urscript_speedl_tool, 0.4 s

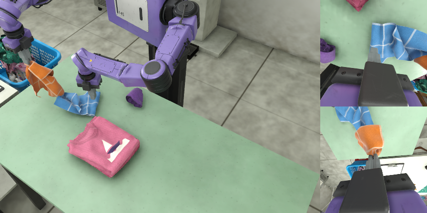R -528 768 898, 0 100 0, -47 0 -88, 2. L -302 971 893, 0 100 0, -99 0 15, 0. Base. Camera 1835, 0 76 65, 100 0 0

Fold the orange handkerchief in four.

speedl(in_tool([0.000, 0.000, 0.000, 0.00, 0.00, 0.00]), a=5) # right
rq_move(252) # right
speedl(in_tool([-0.001, 0.002, 0.002, 0.00, 0.00, -0.01]), a=5) # left
rq_move(255) # left
set_base([0.000, 0.000, 0.000])
